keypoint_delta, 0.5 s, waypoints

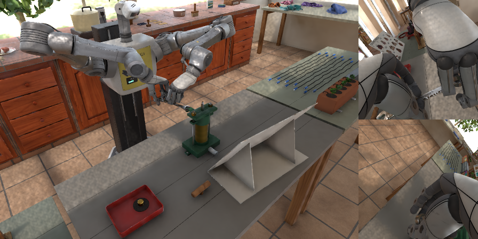R -101 562 969, 13 99 -12, 66 0 75, 18, tips 16 33 134, 26 67 136, 6 68 136, -11 43 71. L -41 548 919, -25 97 -1, 60 16 79, 0, tips 18 -40 122, 19 -62 124, 7 -49 68, -11 -47 61. Base. Camera 765, -2 57 82, 100 3 0

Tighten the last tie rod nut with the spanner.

R555500546493500497502500502t500500500i500500500m500500500r500501500 L552500542500499503498500504t499494498i501507497m500500501r500501501 B500500500
